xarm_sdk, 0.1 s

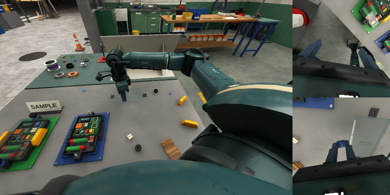R 496 -199 83, 0 0 -100, 97 -24 0, 23. L 421 416 237, 0 0 -100, 0 -100 0, 110. Base. Head -37 44. Camera 95 -49 478, 58 -43 -69, -60 -80 0
right.set_servo_cartesian([495.9, -198.9, 82.8, -179.8, 0.3, 76.1])
right.set_gripper_position(175)
left.set_servo_cartesian([421.3, 416.2, 237.4, -180.0, 0.0, 0.0])
left.set_gripper_position(850)
base.move(0.0, 0.0, 0.0)
head.move(-36.7, 44.0)

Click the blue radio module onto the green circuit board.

right.set_servo_cartesian([495.8, -133.7, 82.3, -179.9, 0.3, 69.7])
right.set_gripper_position(0)
